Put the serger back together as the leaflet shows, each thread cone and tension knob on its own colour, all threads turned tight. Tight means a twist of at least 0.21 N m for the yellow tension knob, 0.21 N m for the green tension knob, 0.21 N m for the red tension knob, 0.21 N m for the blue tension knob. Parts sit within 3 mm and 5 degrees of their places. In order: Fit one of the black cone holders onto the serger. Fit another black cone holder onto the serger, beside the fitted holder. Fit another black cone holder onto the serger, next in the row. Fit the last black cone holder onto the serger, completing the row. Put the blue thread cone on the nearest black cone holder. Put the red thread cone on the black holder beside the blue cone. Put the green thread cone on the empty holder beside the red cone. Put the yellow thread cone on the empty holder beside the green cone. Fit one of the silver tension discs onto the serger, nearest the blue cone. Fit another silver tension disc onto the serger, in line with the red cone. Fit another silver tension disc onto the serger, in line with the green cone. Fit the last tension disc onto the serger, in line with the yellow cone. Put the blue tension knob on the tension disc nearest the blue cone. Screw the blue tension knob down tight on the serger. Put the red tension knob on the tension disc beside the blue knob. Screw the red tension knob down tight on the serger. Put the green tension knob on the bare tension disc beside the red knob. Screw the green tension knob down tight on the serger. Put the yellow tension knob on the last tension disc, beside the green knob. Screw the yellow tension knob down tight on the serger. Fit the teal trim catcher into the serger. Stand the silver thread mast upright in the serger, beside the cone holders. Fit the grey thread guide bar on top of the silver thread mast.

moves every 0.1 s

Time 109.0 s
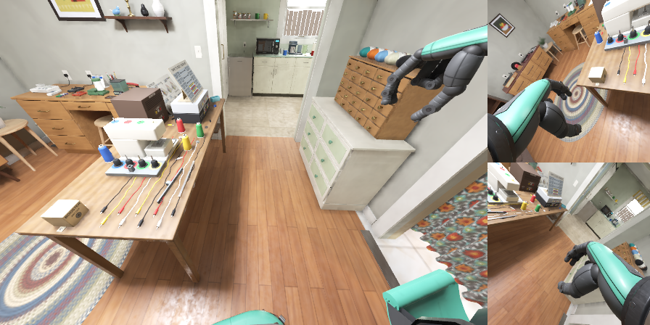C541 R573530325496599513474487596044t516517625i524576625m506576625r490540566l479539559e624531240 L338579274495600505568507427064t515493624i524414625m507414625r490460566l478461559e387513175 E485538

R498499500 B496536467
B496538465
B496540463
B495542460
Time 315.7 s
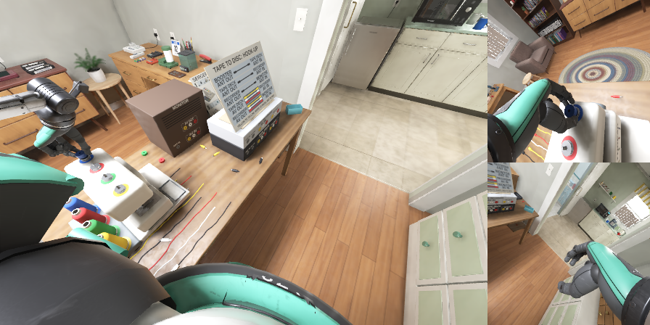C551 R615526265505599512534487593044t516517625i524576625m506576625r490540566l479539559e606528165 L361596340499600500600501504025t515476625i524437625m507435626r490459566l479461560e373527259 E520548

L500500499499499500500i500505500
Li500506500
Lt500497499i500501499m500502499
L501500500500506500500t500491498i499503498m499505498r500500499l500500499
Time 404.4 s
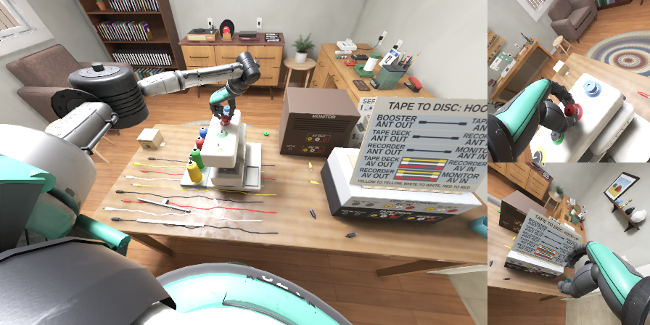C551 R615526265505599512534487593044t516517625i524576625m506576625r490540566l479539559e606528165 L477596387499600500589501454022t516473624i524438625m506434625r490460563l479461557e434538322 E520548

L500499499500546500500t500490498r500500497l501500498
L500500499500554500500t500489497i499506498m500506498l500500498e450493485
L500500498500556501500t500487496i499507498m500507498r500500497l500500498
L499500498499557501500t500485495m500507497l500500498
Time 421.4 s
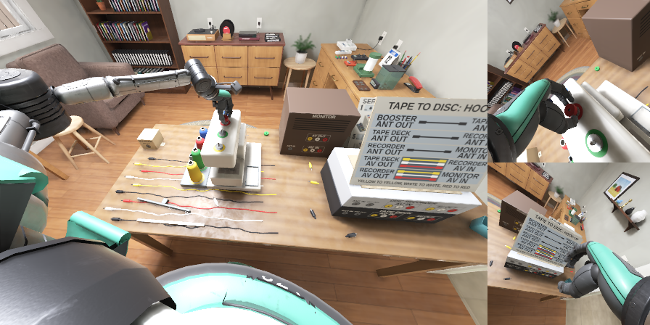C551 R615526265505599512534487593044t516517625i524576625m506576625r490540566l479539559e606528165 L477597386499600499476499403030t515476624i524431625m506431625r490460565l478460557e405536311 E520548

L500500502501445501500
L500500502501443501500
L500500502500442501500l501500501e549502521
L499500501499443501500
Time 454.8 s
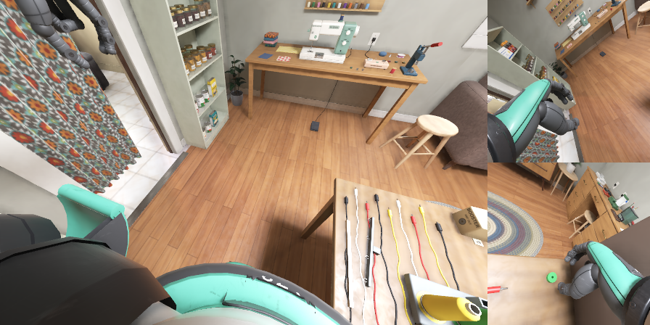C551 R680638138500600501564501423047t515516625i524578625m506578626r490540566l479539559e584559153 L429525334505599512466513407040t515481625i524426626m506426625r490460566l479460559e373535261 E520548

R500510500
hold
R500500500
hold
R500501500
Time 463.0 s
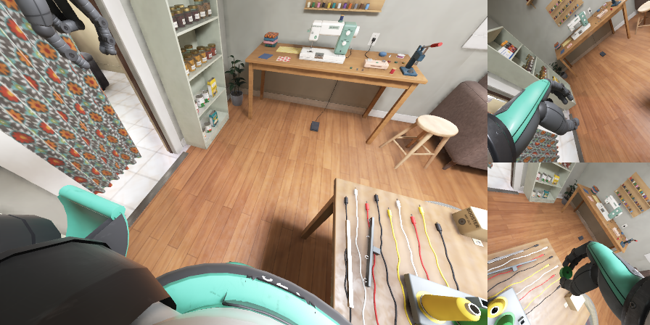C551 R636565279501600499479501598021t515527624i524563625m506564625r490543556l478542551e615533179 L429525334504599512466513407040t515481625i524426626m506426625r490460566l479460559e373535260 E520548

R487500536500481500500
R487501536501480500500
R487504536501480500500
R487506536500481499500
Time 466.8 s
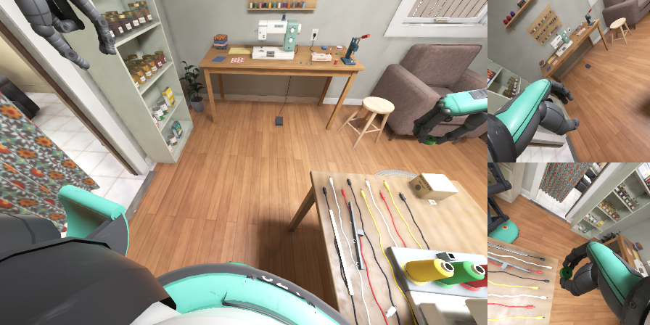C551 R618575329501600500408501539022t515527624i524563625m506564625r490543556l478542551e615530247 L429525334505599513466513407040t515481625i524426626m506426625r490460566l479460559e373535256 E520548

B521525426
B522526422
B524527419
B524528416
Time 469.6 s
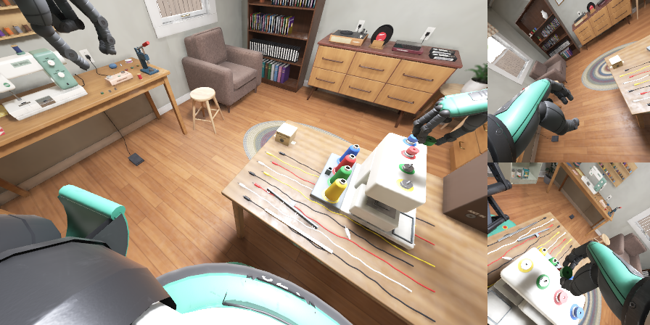C551 R618576328501600500408501539022t515527624i524563625m506564625r490543556l478542551e615531244 L429525334505599512466513407040t515481625i524426626m506426625r490460566l479460559e373535260 E520548

R506518493
R508522492500502500500
R507519493
R505514495
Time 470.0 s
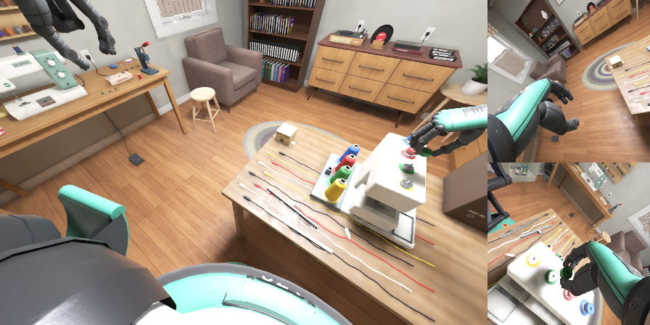C551 R621584326501600500409501541022t515526624i524563625m506564625r490543556l478542551e616534242 L429525334505599512466513407040t515481625i524426626m506426625r490460566l479460559e373535260 E520548

R502507497
hold
R500500500
hold
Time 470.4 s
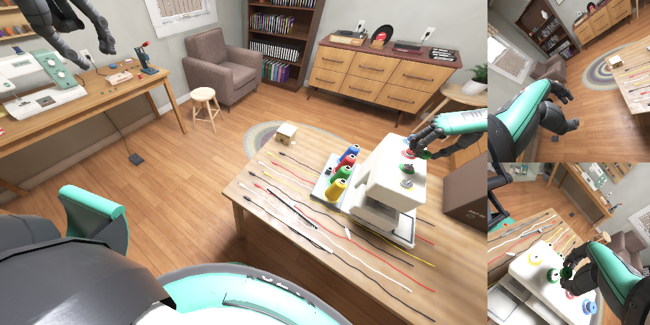C551 R621586325501600500409501541022t515526624i524563625m506564625r490543556l478542551e616535241 L429525334505599512466513407040t515481625i524426626m506426625r490460566l479460559e373535260 E520548

hold
R500502499500500502500
R499504499
R499509499501500502500
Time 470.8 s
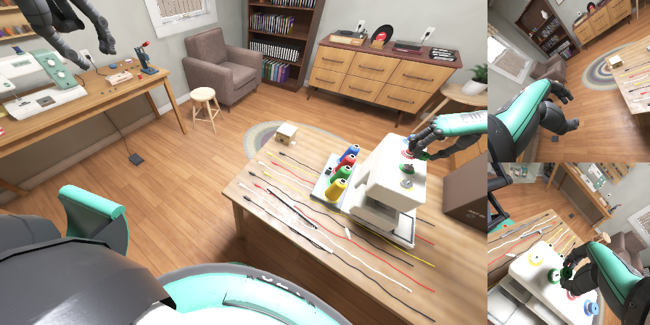C551 R621587325500600500409500541022t515527624i524563625m506564625r490543556l478542551e616535241 L429525334505599512466513407040t515481625i524426626m506426625r490460566l479460559e373535260 E520548

R499511499501501502500
R500511498
R500508499500500501500
R500505500
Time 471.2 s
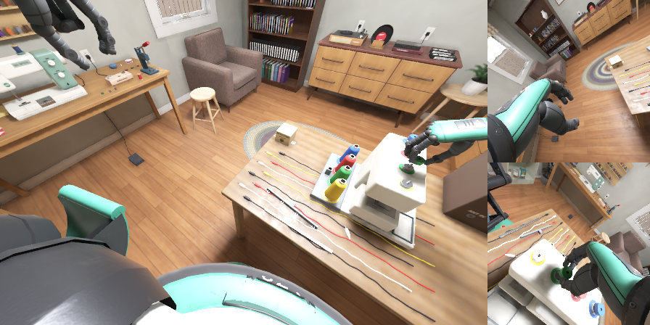C551 R621591324498600501409498542022t515527624i524563625m506564625r490543556l478542551e616537240 L429525334505599512466513407040t515481625i524426626m506426625r490460566l479460559e373535260 E520548

hold
hold
hold
R500501500501500500500
R500502500501500499500
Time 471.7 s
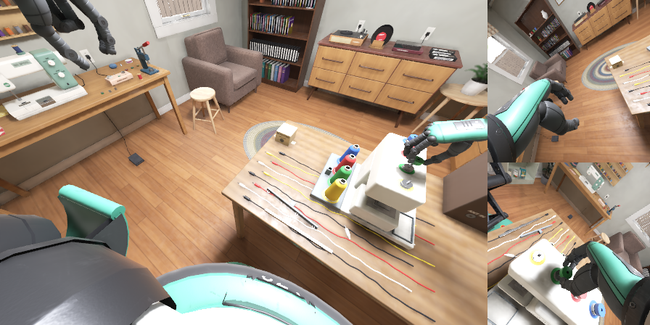C551 R621592325497600501409497542022t515526624i524563625m506564625r490543556l478542551e616538240 L429525334505599512466513407040t515481625i524426626m506426625r490460566l479460559e373535260 E520548

R500504500
R500505499
R500506500
R500506500
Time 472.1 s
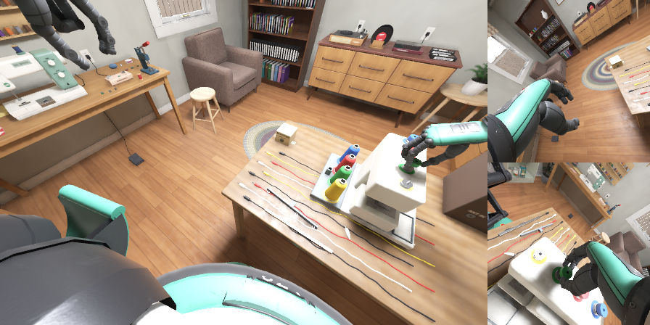C551 R621594325498600502409498542022t515527624i524563625m506564625r490543556l478542551e616539240 L429525334505599512466513407040t515481625i524426626m506426625r490460566l479460559e373535260 E520548

R500506500
R500504500
R500502500
Rt501511497i499495498
Rt501510498
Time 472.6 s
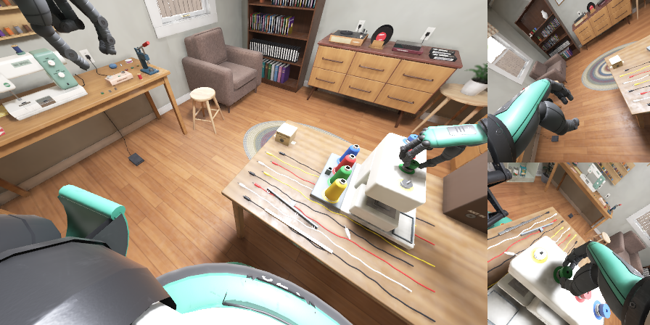C551 R621596325498600501409498542022t515527624i524563625m506564625r490543556l478542551e616539240 L429525334505599512466513407040t515481625i524426626m506426625r490460566l479460559e373535260 E520548

hold
Ri499495499
hold
R501500499
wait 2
R501501499500508500500t501513497i499493498m500492497e505496492
R501501500500518500500t500510497i499495498m501493497
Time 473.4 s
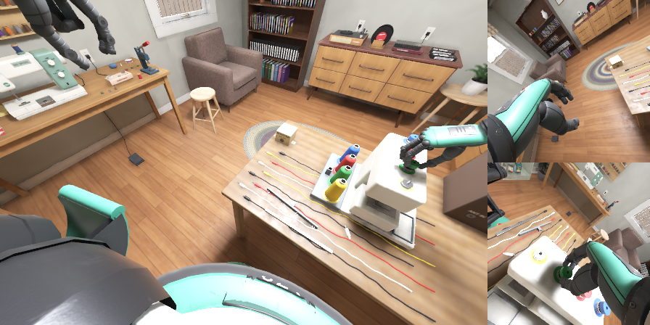C551 R621595324499600501413498548022t515527624i524563625m506564625r490543556l478542551e617538239 L429525334505599512466513407040t515481625i524426626m506426625r490460566l479460559e373535260 E520548

R501501500500534500500t501512497i499494498m500492497
R501501500499547500500t501513497i499493498m500491497
R501501499500550500500t501515496i499492498
R501501499500547500500m500490496
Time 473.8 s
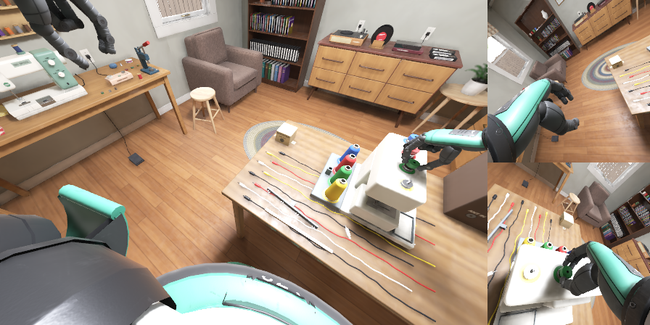C551 R621595325500600501458499591021t515528624i524563625m506565625r490543556l478542551e622536224 L429525334505599512466513407040t515481625i524426626m506426625r490460566l479460559e373535260 E520548

R501501500500544501500e503490477
R501501500500543501500
R501501500500542500500
R501501499499542500500
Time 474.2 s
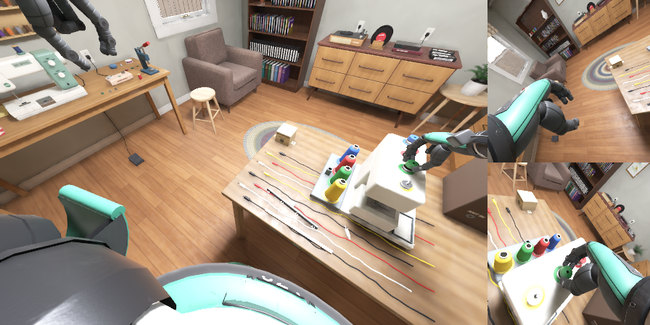C551 R621596325499600500518500598021t515528624i524563625m507564625r490543556l478542551e623534217 L429525334505599512466513407040t515481625i524426626m506426625r490460566l479460559e373535260 E520548

R501501500499545500500
R502501500499548500500
R502501500499552500500
R502501500499555500500
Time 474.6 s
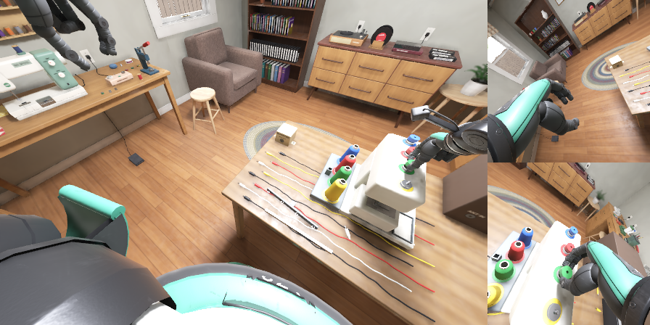C551 R621596325498600499578502563021t516527624i524563625m507564625r490543556l478542551e622534225 L429525334505599512466513407040t515481625i524426626m506426625r490460566l479460559e373535260 E520548

R502501500499557500500
R501501499498557500500e483501550
R501501499498557500500
R501501499498551500500e478502544
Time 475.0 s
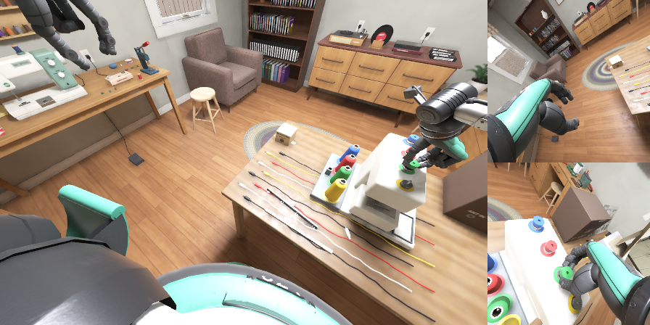C551 R622596325498600499599502485021t515526624i524562625m507563625r490543556l478542551e615535243 L429525334504599512466513407040t515481625i524426626m506426625r490460566l479460559e373535260 E520548

R500501499498536500500t502517495i498494498m499492497
R500500499499521500500t501511497i499497499m499495498
R500501499500511500500t500503500i500499500m500499500
R501501499500505500500t500499500i501500500m501501500
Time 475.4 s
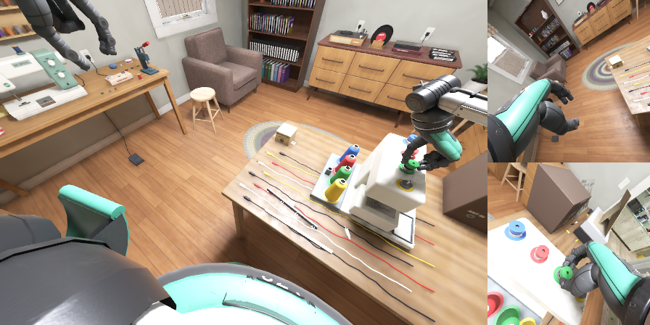C551 R622596325498600499591501458022t515525624i524562625m506563625r490543556l478542551e610536252 L429525334504599512466513407040t515481625i524426626m506426625r490460566l479460559e373535260 E520548

Rt500499500i500501500m501501500
Rt500499500i500502500m500502500
Rt500498500i500503500m500503500
R500500500t500496500i500508500m500507500r500499502l500499501
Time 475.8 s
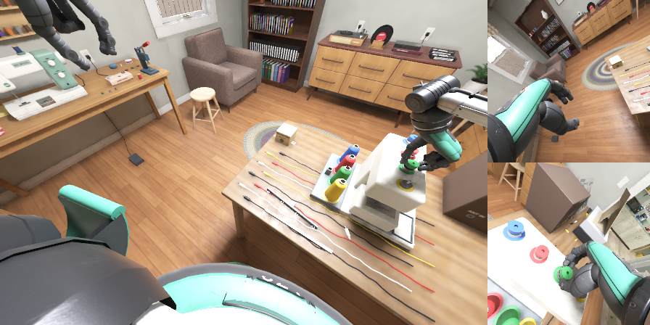C551 R622597325498600498590501457028t515522624i524565625m507566625r490543556l478542551e610536253 L429525334505599512466513407040t515481625i524426626m506426625r490460566l479460559e373535260 E520548

Rt500496500m500506500r500496504l501497503
Rt500498500r500499505l501498505
R500499500500498500500t500501500m499502500r500499503
R499498500500491500500r500501504l500500502
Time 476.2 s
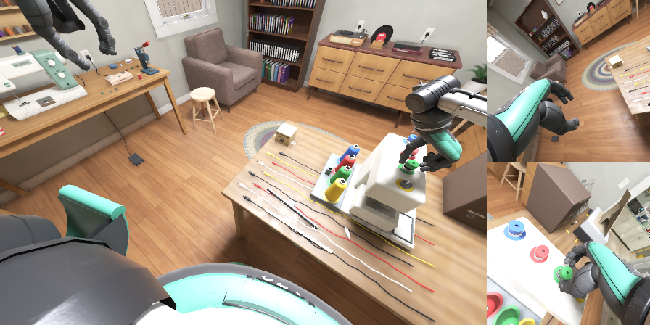C551 R622596325498600498591501459036t515520624i524571625m506572625r490541561l479539555e610536252 L429525334505599512466513407040t515481625i524426626m506426625r490460566l479460559e373535260 E520548

R500498500500480500500r500500503l500500502
R500499500500463500500r500501503
R500500500501450500500r500500502e521493460
R499500499501445499500r500500502l501500502
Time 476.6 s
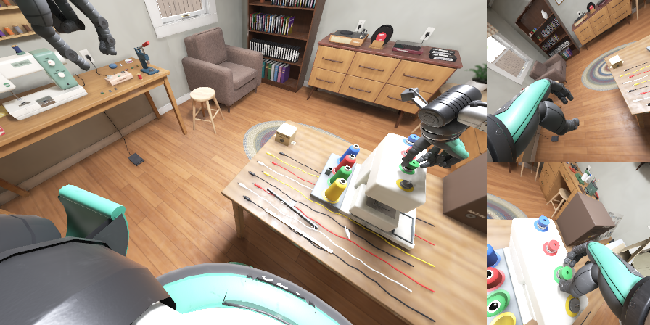C551 R622596325499600498599502515036t515521624i524571625m506572625r490542564l478539557e616534242 L429525334505599512466513407040t515481625i524426626m506426625r490460566l479460559e373535260 E520548

R499499499501444499500
R499499500501443500500r500499501
R499499500501444501500r500499501l500500501e509499459
R500500500501448501500
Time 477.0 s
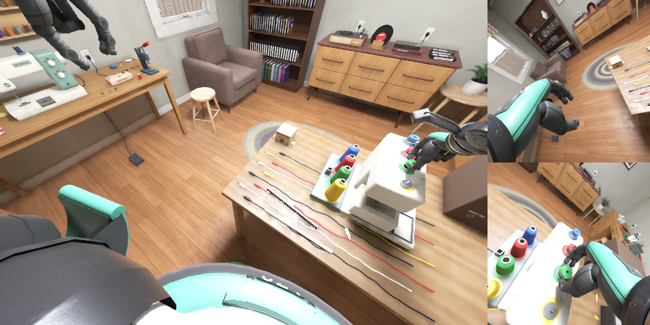C551 R621596325500600498557502582036t515521624i524571625m506572625r490541566l479539559e622534224 L429525334505599512466513407040t515481625i524426626m506426625r490460566l479460559e373535260 E520548

R500500500501451501500
R500500499501454501500
R500499500501457501500
R500499501501458501500
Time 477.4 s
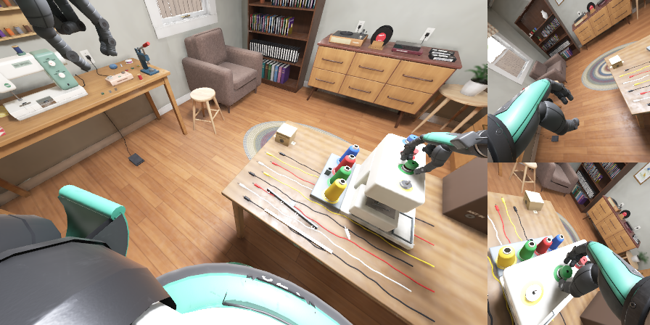C551 R621596325501600499495501600036t515521624i524571625m506572625r490540566l479539559e622535218 L429526334505599512466513407040t515481625i524426626m506426625r490460566l479460559e373535260 E520548

R500499500500457501500
R500499500500456501500e497504521
R500499500500453501500
R500499501500449501500
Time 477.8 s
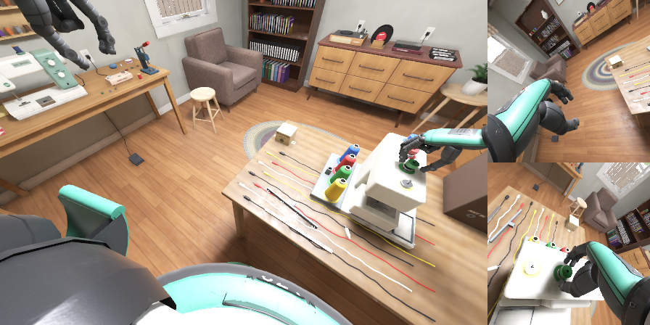C551 R621595325501600499435501576036t515521624i524571625m506572625r490540566l479539559e621536226 L429525334505599512466513407040t515481625i524426626m506426625r490460566l479460559e373535260 E520548

R499499500500446501500
R499500500499445501500
R499500500499451501500t500505500i500496500m500496500
R498500500499465501500
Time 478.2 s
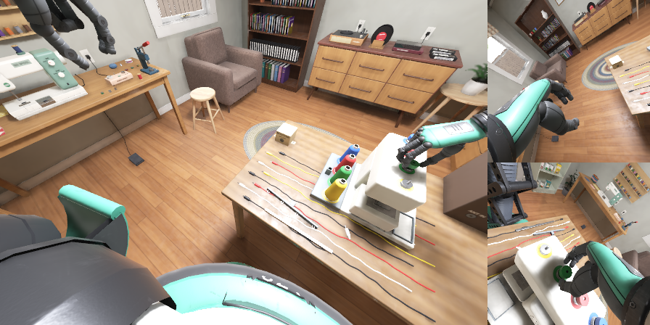C551 R621596325500600500402500519034t515522624i524571625m506571625r490540566l479539559e611539250 L429525334504599512466513407040t515481625i524426626m506426625r490460566l479460559e373535260 E520548

R499500499499480500500i500496500m500496500
R500499498499491499500t500504500i500496500m500496500
Rt499499500i500496500m500496500
Ri500496500m500496500
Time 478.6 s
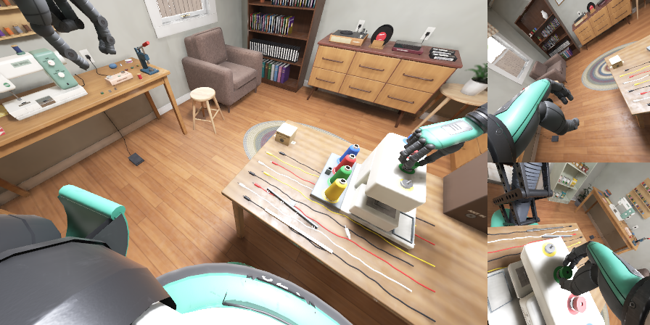C551 R621595324500600500400500501025t515525624i524564625m506566625r490540566l479539559e606539257 L429525334504599512466513407040t515481625i524426626m506426625r490460566l479460559e373535260 E520548

Ri500496500m500501500
R500500500500504500500i500495500m500501500
R500500500500511500500t500504500i499499500m500499500e512497485
R501500499499524500500t501509498i499497499m500495499r500500498l500500499
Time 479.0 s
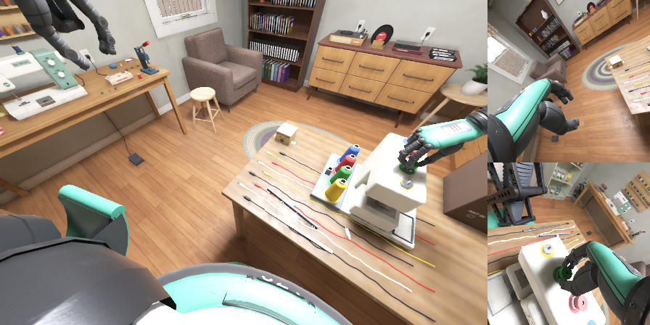C551 R621596324500600499401500512024t514525624i524563626m506565625r490540566l479539559e609539254 L429525334505599512466513407040t515481625i524426626m506426625r490460566l479460559e373535260 E520548

R501500500500540501500t501514497i498495498m500493498r500500497l501500497
R501500500500552501500t502511497e530498437
R501499500501556501500t502512497i499493498m500494498r500500497l501501497
R501500500501555501500t502513497i499492497m500493497r500500497l501500497
